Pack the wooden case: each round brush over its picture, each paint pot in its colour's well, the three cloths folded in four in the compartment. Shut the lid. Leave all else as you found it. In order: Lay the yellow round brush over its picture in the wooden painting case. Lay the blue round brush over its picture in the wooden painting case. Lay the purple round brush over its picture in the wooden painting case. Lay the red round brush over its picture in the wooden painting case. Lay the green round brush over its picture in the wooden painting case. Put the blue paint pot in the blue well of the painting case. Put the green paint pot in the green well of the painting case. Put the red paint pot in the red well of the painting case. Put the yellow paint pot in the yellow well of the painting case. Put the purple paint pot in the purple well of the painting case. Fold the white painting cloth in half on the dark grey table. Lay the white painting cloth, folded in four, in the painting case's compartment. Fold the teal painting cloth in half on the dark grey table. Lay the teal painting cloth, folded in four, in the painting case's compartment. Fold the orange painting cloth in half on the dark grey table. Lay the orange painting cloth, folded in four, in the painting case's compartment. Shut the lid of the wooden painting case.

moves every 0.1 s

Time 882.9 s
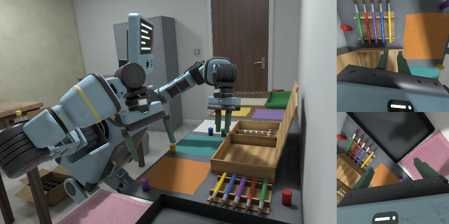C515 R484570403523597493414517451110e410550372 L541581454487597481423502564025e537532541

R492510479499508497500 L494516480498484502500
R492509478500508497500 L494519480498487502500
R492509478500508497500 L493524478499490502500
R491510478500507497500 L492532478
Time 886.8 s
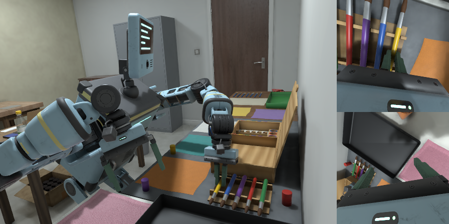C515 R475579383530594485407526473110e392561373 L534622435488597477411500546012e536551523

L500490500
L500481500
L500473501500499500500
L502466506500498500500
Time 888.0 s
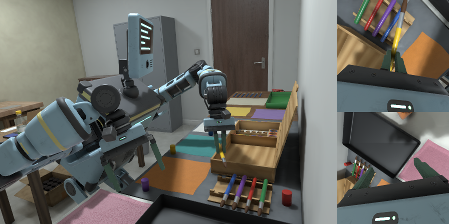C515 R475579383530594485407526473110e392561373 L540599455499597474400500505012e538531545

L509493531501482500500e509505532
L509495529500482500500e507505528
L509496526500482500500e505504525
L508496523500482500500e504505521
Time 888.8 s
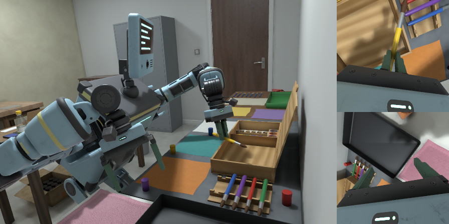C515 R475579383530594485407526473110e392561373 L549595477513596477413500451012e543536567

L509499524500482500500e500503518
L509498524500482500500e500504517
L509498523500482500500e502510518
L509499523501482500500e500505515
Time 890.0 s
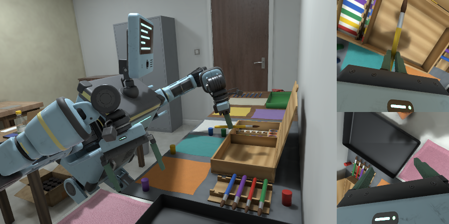C515 R475579383530594485407526473110e392561373 L563594507525597494478500403012e543542587

L512501520500482500500
L513501520500482500500
L513501520500482500500e500508508
L513501520501482500500e501510507
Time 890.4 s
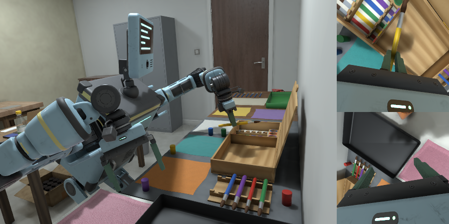C515 R475579383530594485407526473110e392561373 L569594515526597501505500400012e542544591

L513502519501482500500
L513501518500482499500
L512501518500482499500
L512502517500482500500
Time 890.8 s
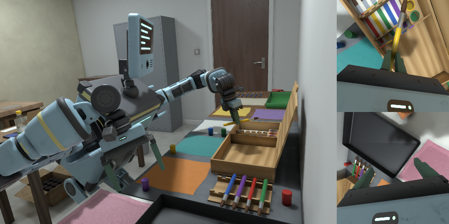C515 R475579383530594485407526473110e392561373 L575595523525596509533500406012e542546593

L511503516500482500500
L510503515500482500500
L510503516500482500500
L512504519500482500500e498499504
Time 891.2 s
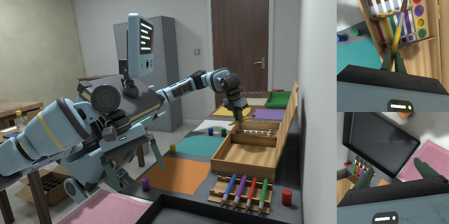C515 R475579383530594485407526473110e392561373 L580596529522597514555500416012e542547594

L513506523500483500500
L513508524500483499500
L512510523500482499500
L510511521500481500500
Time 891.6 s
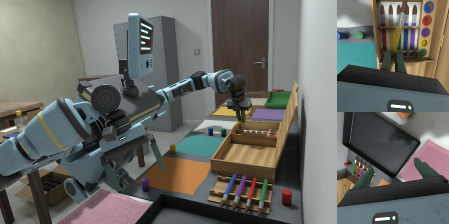C515 R475579383530594485407526473110e392561373 L586600540517597520577500437012e541549598

L508512518500483500500
L506516513500488500500
L504519509500493500500
L502518505500496500500
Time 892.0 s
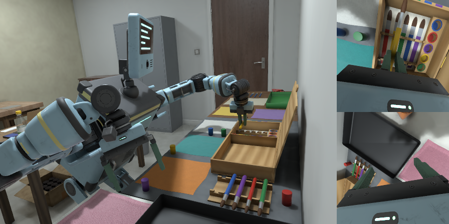C515 R475579383530594485407526473110e392561373 L589607546512597523588500453012e542552599

L501513502
L500507500
hold
L500500500
hold
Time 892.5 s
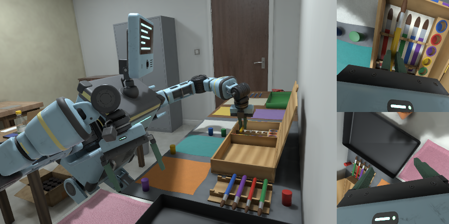C515 R475579383530594485407526473110e392561373 L590610547512597523589500454012e542554599

hold
L500502500
L500506499
L501511499
L502514500
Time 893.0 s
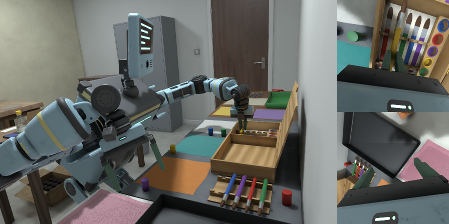C515 R475579383530594485407526473110e392561373 L590613546512597523589500454012e542555599

L502515500
L501513500
L500509500
L499506500
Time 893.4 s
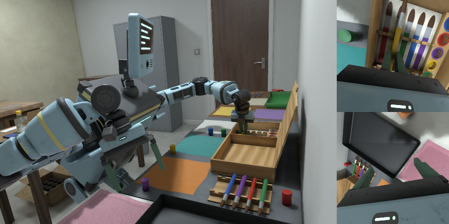C515 R476579383530594485407526473110e392561373 L590618546512597523589500454012e543557599

Le500497499
hold
hold
hold
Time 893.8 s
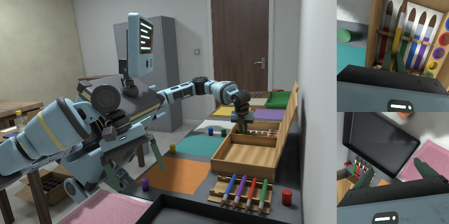C515 R475579383530594485407526473110e391561373 L590619546512597523589500454012e543556599

hold
L500501500
hold
L500501500
L500502500
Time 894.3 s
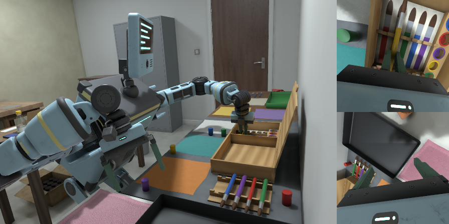C515 R475579383530594485407526473110e391561373 L590619546512597523589500454012e543556599

hold
L500502500
hold
L500501500
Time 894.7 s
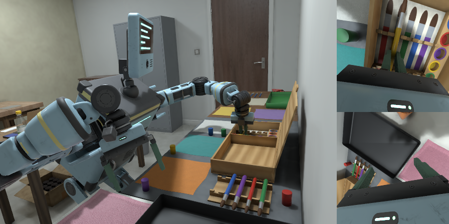C515 R475579383530594485407526473110e391561373 L590620546512597523589500454012e543557599

L500501500
L500502500
L500500500
hold
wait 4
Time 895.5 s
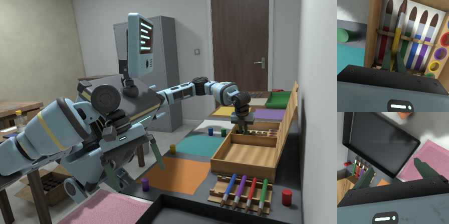C515 R475579383530594485407526473110e391561373 L590621546512597523589500454012e543557599

L500500500500500500511
hold
hold
hold
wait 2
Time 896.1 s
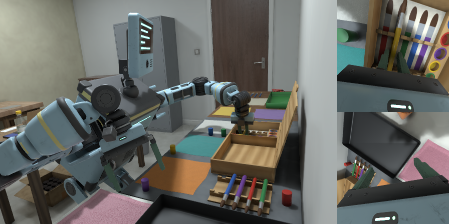C515 R475579383530594485407526473110e392561373 L590621546512597523589500454023e543557599

L500496500500500500503
L500490500
L500481500
L500473499500501500500
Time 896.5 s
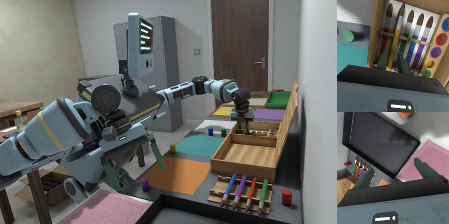C515 R476579383530594485407526473110e392561373 L590615546512597523589500454026e543555599

L498467495500502500500
L496466490500505500500
L494475487501511500500
L493486484501516500500
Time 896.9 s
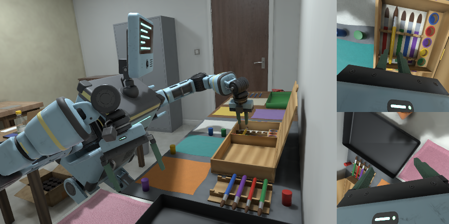C515 R475579383530594485407526473110e392561373 L588602542515596522582500443026e542551598

L492493481500517500500
L491494477500518500500e501493493
L489495475500518500500e502493491
L488496474500518501500e503496490
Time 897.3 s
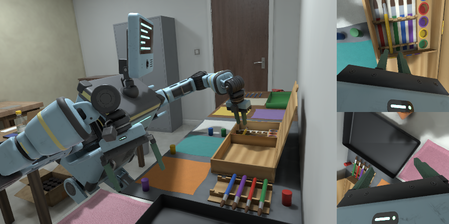C515 R475579383530594485407526473110e392561373 L583600532520596517564500423026e542548595

L489497475500518501500e502496492
L490498478500518500500
L491498480500518500500
L492499482500518500500
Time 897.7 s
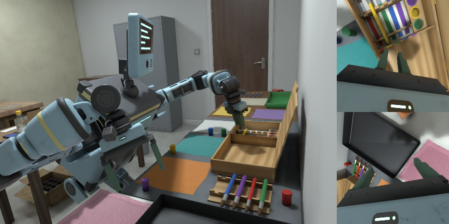C515 R475579383530594485407526473110e392561373 L578599523524597511541501409026e543547591

L492499482500518500500
L492499482500518500500
L492499481500518500500
L491499480500518500500
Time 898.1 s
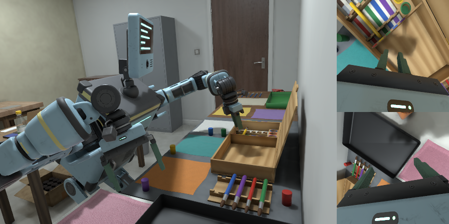C515 R475579383530594485407526473110e392561373 L575598515526596504514500401026e544547588

L490499479500518501500
L490499480500518501500
L491499479499518500500e501496492
L491500479499518500500
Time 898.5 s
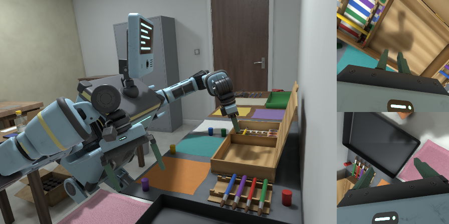C515 R476579383530594485407526473110e392561373 L570598506526597496486500401026e545546585

L491500479500518500500
L491500478500518500500
L492500477500518500500
L492500478500518500500
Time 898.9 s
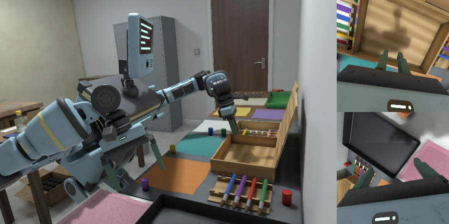C515 R475579383530594485407526473110e392561373 L566598496524597490459500409026e546546579

L493500478500518500500
L493500477500518499500
L493500477500518499500
L493500477500518499500
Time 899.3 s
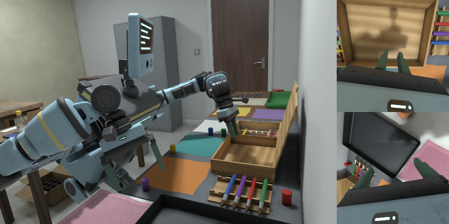C515 R475579383530594485407526473110e392561373 L562598486521596484436501423026e547547573

L494501477500518499500
L494501476500518499500
L495500476500518500500e501500483
L495501476500517500500
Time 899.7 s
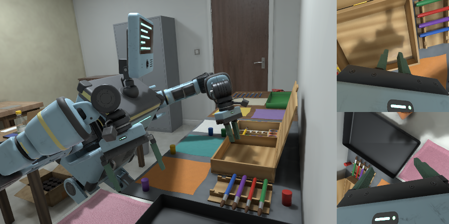C515 R476579383530594485407526473110e392561373 L559598476516596478417502444026e548548566

L494501477500517499500
L494502477500518499500
L495501477500518499500
L494502478500518499500
